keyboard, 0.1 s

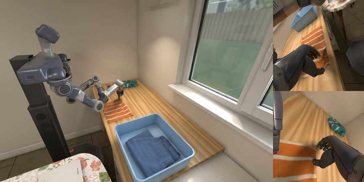R -190 690 1181, 0 100 0, -15 0 99, 46, tips 15 16 124, 21 77 125, 4 77 125, -13 78 122, -28 80 109. L -349 691 1100, 0 100 0, -65 0 76, 46, tips 15 -16 124, 21 -77 125, 4 -77 125, -13 -78 122, -27 -80 109. Base. Camera 1542, 0 46 89, 100 0 0

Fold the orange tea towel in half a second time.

L> d1 s4 e1 z11 thumb 0 8 0 index 0 -8 0 middle 0 -9 0 ring 0 -8 0 little 0 -9 0
